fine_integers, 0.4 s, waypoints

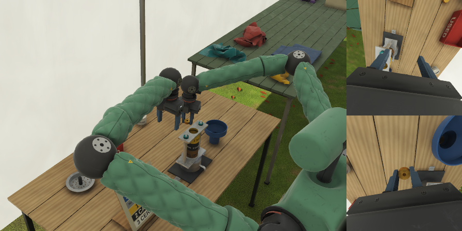R 781 -205 118, 0 0 -100, -93 -38 0, 29. L 688 26 279, 0 1 -100, 99 16 0, 76. Base. Camera -121 862 1169, 55 -59 -59, -71 -70 4
78090,-20530,11773,26054,-17477,-15,2896,68805,2586,27891,-20389,-23874,-113,7599,0,0,0

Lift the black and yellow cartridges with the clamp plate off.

79477,-21231,2943,24086,-20235,32,0,64277,-6112,28139,-20404,-23864,-81,7599,-5,-18,-7
